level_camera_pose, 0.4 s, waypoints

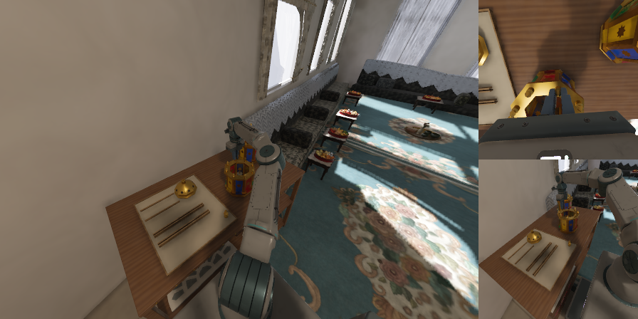R -16 603 800, 0 100 0, 74 0 68, 11. Base. Camera 795, 1 61 79, 100 -1 0
R496651450500600500574500568011 B500500500

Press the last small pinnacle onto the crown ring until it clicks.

R496655450500600500574500567000
